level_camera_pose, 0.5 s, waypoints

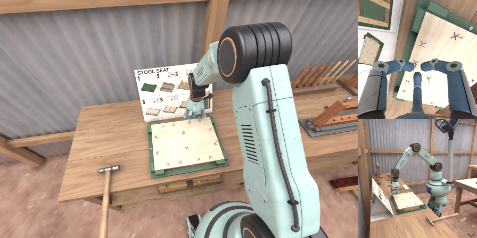R 79 678 503, 0 100 1, -1 1 -100, 15, tips 0 -15 132, 14 8 133, -13 8 133. Base. Head -10 54. Camera 1552, 0 81 58, 100 0 0
R520670376500600501499501400015t500500500i500500500m500500500 B500500500 E500500

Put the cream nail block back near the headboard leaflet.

R533660375500600501499501400015t500501500i499500499m499499500
